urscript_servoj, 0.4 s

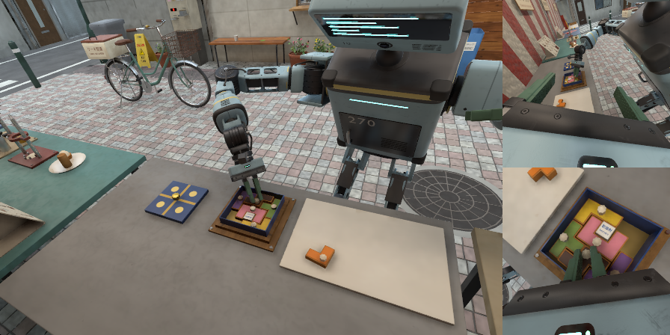R joints 131 67 -114 114 -83 38 -15, 526 -244 50, 34 51 -79, 83 -55 0, 17. L joints 52 67 18 131 -40 67 -55, 338 225 347, 11 -97 -23, -90 0 -43, 110. Torso joints 349. Camera 1006 155 651, -61 -51 -61, -57 81 -11
servoj([2.2888, 1.1632, -1.9909, 1.9933, -1.4499, 0.6552, -0.2620]) # right
rq_move(217) # right
servoj([0.9051, 1.1700, 0.3192, 2.2950, -0.6914, 1.1635, -0.9524]) # left
rq_move(0) # left
set_torso([0.349])

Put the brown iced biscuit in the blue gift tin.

servoj([2.2670, 1.1580, -1.9958, 1.9860, -1.4634, 0.6353, -0.2643]) # right
rq_move(225) # right
